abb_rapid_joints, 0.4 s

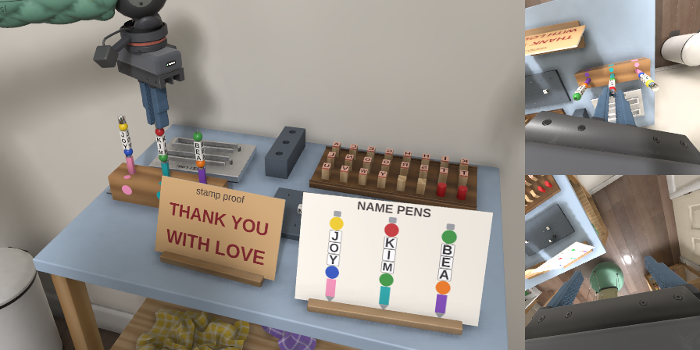R joints 121 50 -96 103 -67 102 -125, 717 -255 327, 0 0 -100, 0 -100 0, 110. L joints 125 60 -119 107 -74 87 31, 727 386 167, 0 0 -100, 21 98 0, 12. Torso joints 485. Camera 154 -184 553, 71 46 -54, 52 -85 -3
T_ROB_R: MoveAbsJ [120.6,49.7,-96.4,103.0,-67.1,101.9,-125.4], vmax, fine, tool0;
T_ROB_R: g_MoveTo 110.0;
T_ROB_L: MoveAbsJ [125.1,60.1,-118.6,107.1,-73.5,87.4,30.5], vmax, fine, tool0;
T_ROB_L: g_MoveTo 12.3;
Set_torso [485.1];

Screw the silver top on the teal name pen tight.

T_ROB_R: MoveAbsJ [120.6,49.7,-96.4,103.1,-67.2,101.8,-125.4], vmax, fine, tool0;
T_ROB_L: MoveAbsJ [122.1,60.8,-114.7,107.2,-74.9,89.1,-20.4], vmax, fine, tool0;
T_ROB_L: g_MoveTo 9.2;
Set_torso [486.4];
